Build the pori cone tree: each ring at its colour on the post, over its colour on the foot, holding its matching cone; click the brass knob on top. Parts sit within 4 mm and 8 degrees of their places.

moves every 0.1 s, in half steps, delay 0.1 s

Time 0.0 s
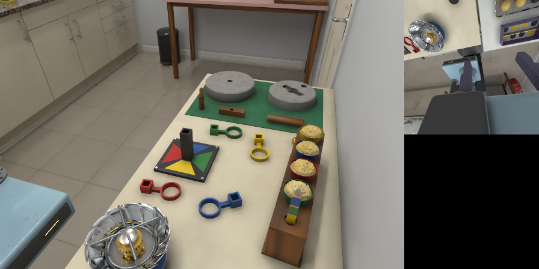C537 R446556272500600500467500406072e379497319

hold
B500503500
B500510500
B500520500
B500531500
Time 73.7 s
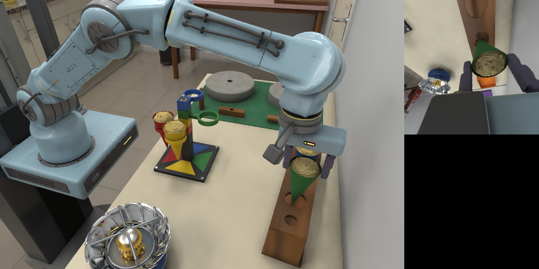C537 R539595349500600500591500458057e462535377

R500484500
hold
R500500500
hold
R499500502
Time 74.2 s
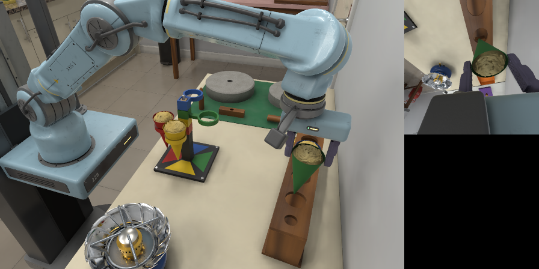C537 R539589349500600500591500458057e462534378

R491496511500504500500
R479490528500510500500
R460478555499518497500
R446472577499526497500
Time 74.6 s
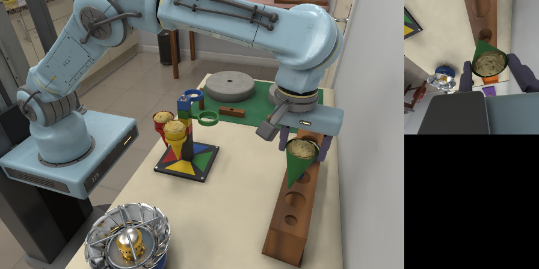C537 R536588353500600500588500453057e460531379

R435466592498530499500
R433466598498532499500
R431464597498532499500
R432464595498532499500
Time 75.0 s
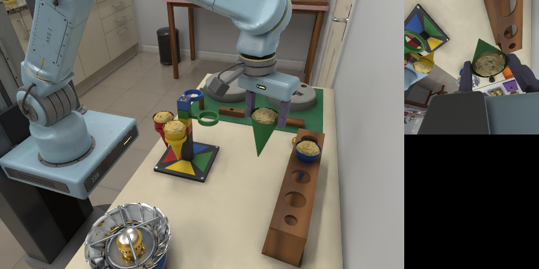C537 R522581373501600498575498434057e445513392

R434466596498530499500
R430466599498532499500
R433472593498532499500
R443484585501530498500
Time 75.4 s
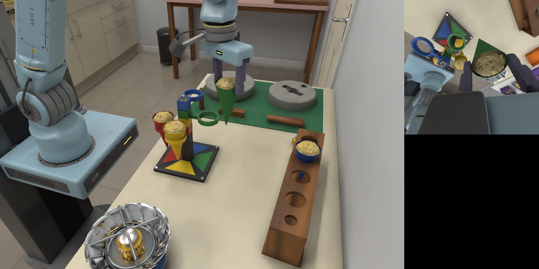C537 R508574392502600496560496420057e428502405

R459498561501524498500
R477510534500516500500
R493512512499508502500
R498508506500504500500
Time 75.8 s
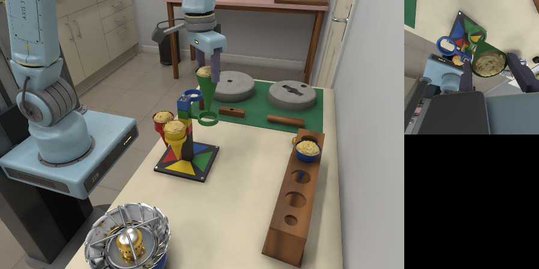C537 R499573405502600495544494411057e419498412

hold
hold
hold
hold
R502516501
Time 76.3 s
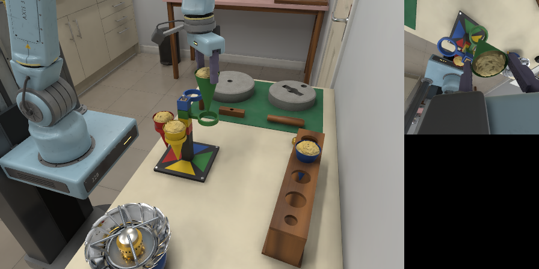C537 R498574406502600495543494410057e419498412

R502538501
R502566501
R502582501
R499574502
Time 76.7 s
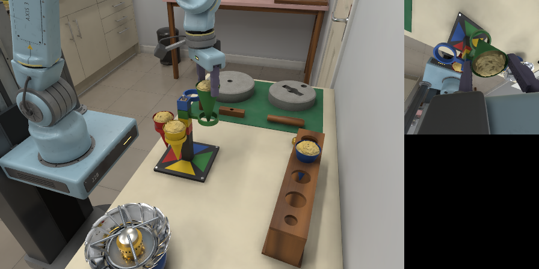C537 R499585406502600495543495410057e422499411

R499554502
R500538500498500499500
R500528500
R500516500
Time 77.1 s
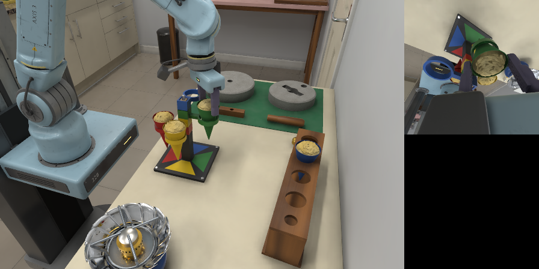C537 R499595406502600495543494410057e427501410

R500508500500500500504
hold
R500500500500500500506
R499500502
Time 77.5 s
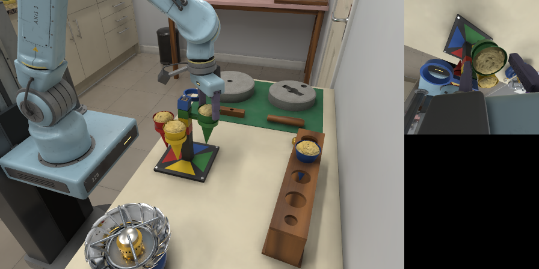C537 R499598406502600494543494410063e429502410

R498500506
hold
hold
hold
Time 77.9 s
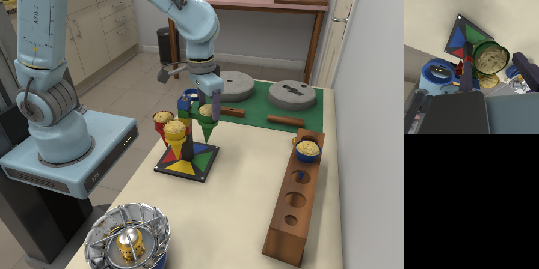C537 R498598407502600494543494410066e428501410

R500484500
R503464499500498500505
R519442491502484501500
R541436480503470503500
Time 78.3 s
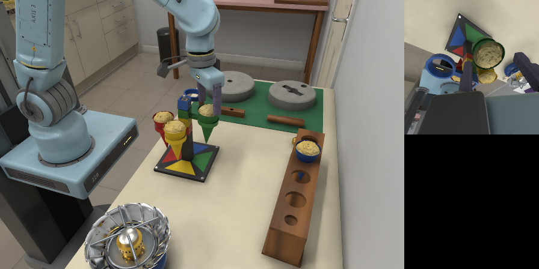C537 R499592406502600495545494411071e427501410

R571468465503464503500
R597508454501462503500e583544452
R609534448501464503500
R606542449503466503500
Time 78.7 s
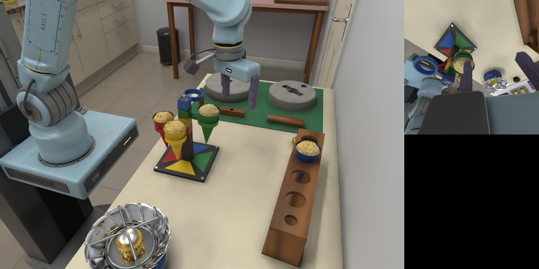C537 R513587400501600496565496424071e436506404

R605544451504466502500
R603546450502468501500
R601544451502468501500
R594542457503470499500
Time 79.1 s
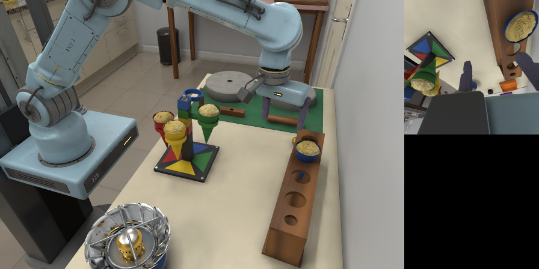C537 R539597388500600499584500445071e457522394

R568530468501480498500
R541518480500488500500
R520508493500494500500
R510506498
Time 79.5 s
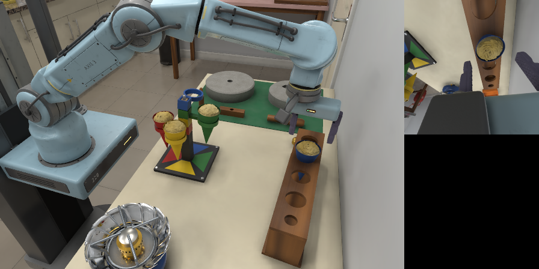C537 R551602382500600500590501457071e471538391

R503500499
hold
hold
hold
R500510500500498500500
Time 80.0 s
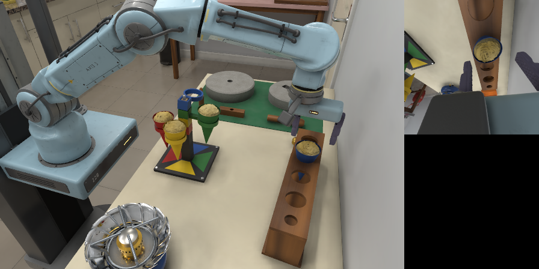C537 R552603382500600500591500458071e472539390

R500524500
R500534500
R500536500
R498534499
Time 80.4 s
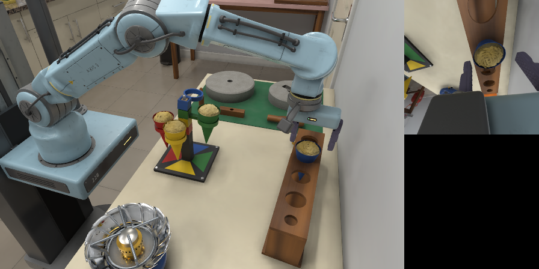C537 R552608382500600500591500458071e472540390

R500526500
R503512497
R508504497
hold
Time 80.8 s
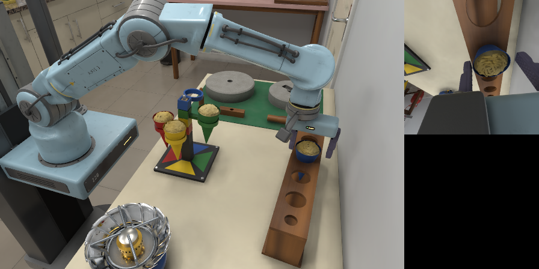C537 R553613381500600500591500458071e473542389

hold
hold
R500500500500500500485
hold
hold
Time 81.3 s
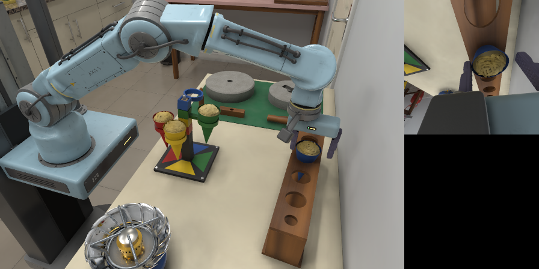C537 R553613381500600500591500458070e474543389

hold
R500494500
R500482500
R500464500
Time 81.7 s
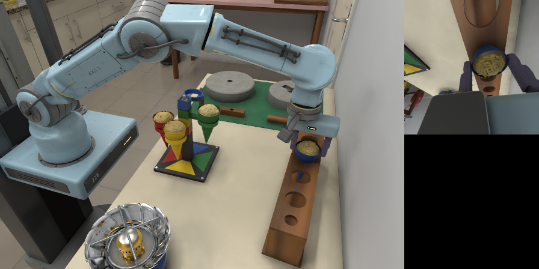C537 R553613381500600500591500458057e474543389

R500446500
R500428500
R500418500
R500428500
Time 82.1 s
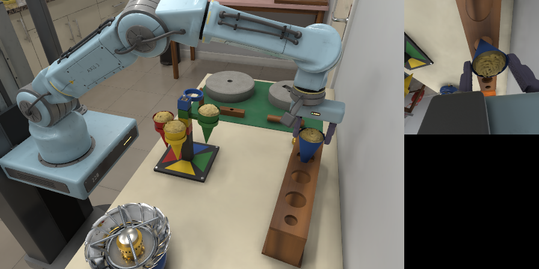C537 R553601381500600500591500458057e472540391

R500450500
R500472500
hold
hold
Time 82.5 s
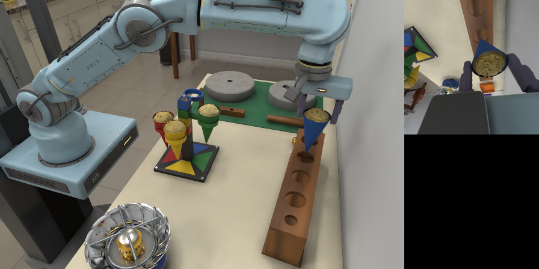C537 R553589381500600500591500458057e472539393

hold
hold
R487494510500502500500
R472488521
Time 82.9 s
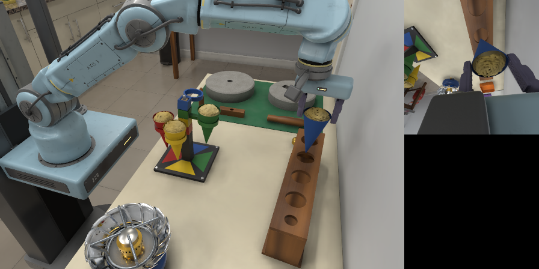C537 R553589381500600500591500458057e472539393

R448478537497504501500
R429472551498506504500
R414464560498506504500
R409462562498506504500
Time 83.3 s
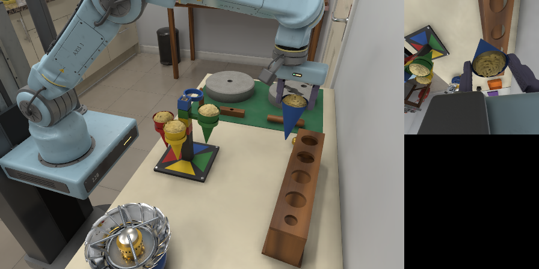C537 R540584390498600499589501455057e462526396

R408460565498508504500
R409462566497508503500
R409462566498508504500
R408462565498506504500
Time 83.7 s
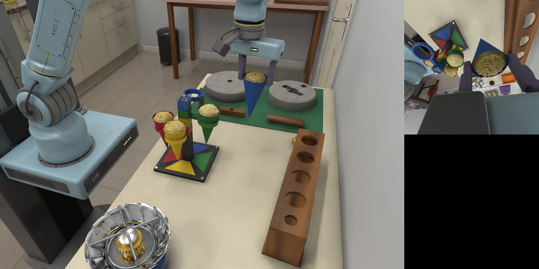C537 R520576404496600497587502450057e443510403

R408462565498506504500
R409462566498506504500
R412470565498506504500
R420480557498506504500
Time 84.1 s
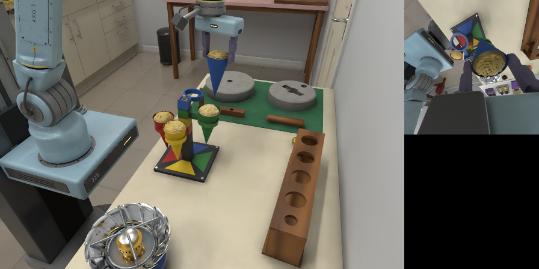C537 R502568417494600496584503446057e425500412

R446496540498504504500
R474508521498502504500
R491512507
R495506502
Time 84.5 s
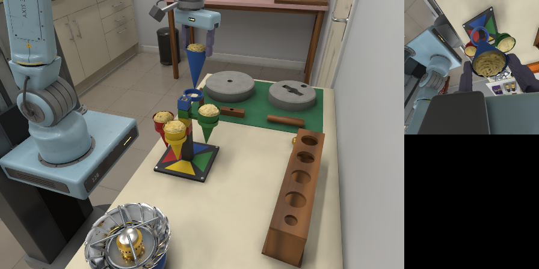C537 R489567425492600495583504444057e414497416

R499500502
hold
hold
hold
R499518497500502500500
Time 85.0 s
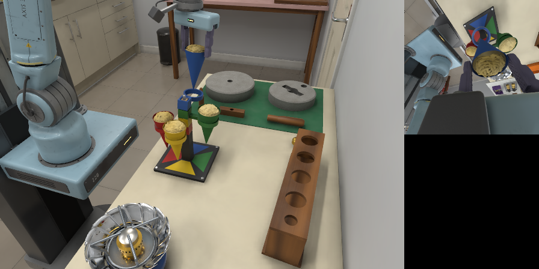C537 R489568426492600495583504444057e414497416

R498538495
R496564494
R493582495
R493574497
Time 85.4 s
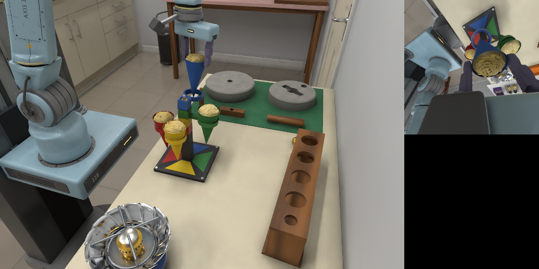C537 R488576425491599495582504443057e416498416

R493556497
R494538498
R496528498
R498516499
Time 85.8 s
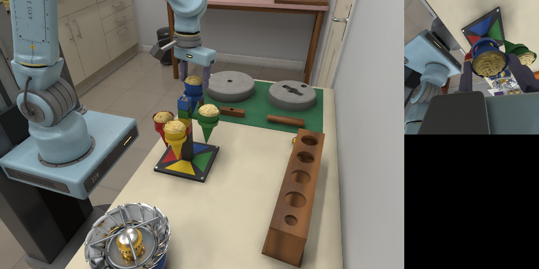C537 R487588424491599495582504443057e420499415

R500508500500500500504
hold
R500500500500500500510
R497500501
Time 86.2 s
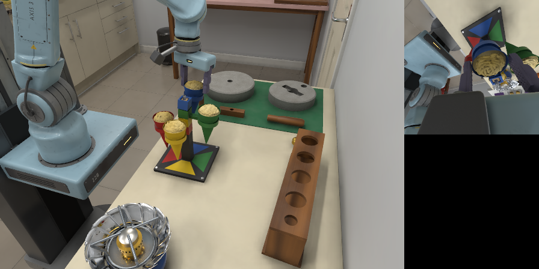C537 R487591424491599495582504443061e421499414

R497500503
R497500503
hold
hold
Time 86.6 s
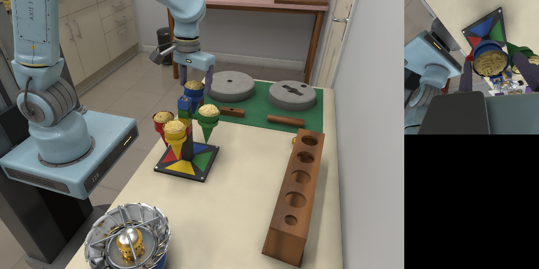C537 R486592425491599495582504443067e421499415

hold
R500482500
R504462502500500500489
R526444506501500498500
R551446513502500496500
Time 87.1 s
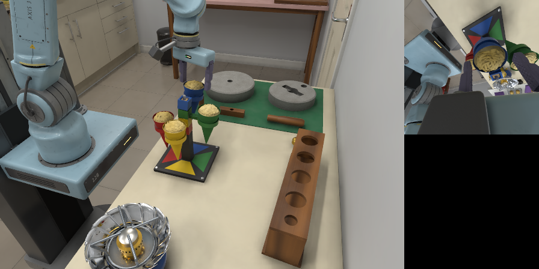C537 R486587425491600495582504443067e419498415

R578494520502498496500
R599546522502500496500
R610574518
R608576512502500496500
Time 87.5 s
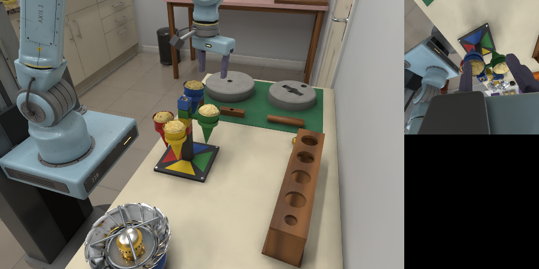C537 R502586429494600496582503443056e431503414

R608578506
R609580498503500497500
R608578491504500495500
R608578486502500494500
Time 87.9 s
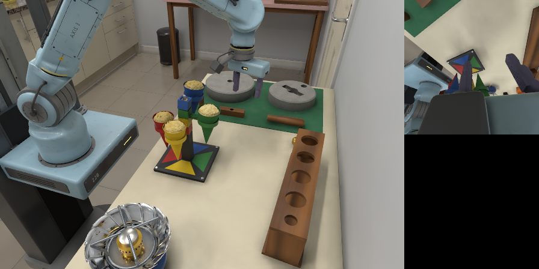C537 R526602431495600497582502443056e455517413

R607578482
R607578478502500496500
R600574473502500494500
R592566471
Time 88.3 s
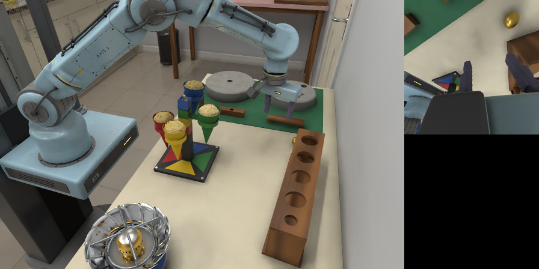C537 R549619427498600499582501443056e475538412

R568550477
R541532485501500498500
R521514491
R510506498
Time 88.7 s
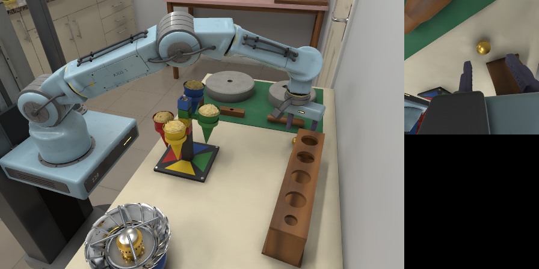C537 R564630423499600500582501443056e486557412

hold
hold
hold
R502512501
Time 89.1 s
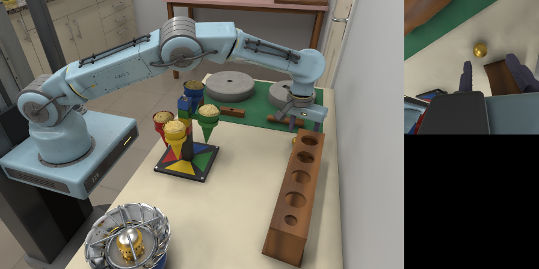C537 R565631422500600500582500443056e486558412

R506524502501500498490
R505536504
R503540503
R502536501
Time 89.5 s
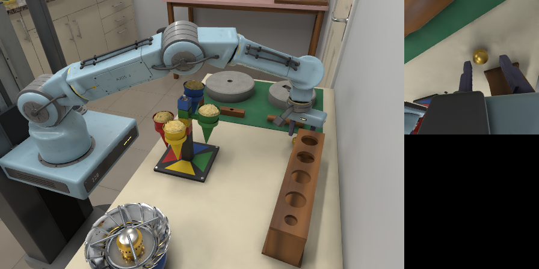C537 R565635423500600500582500443046e487561412

R502526501500500500489
R503514499
R503506497
R503500497
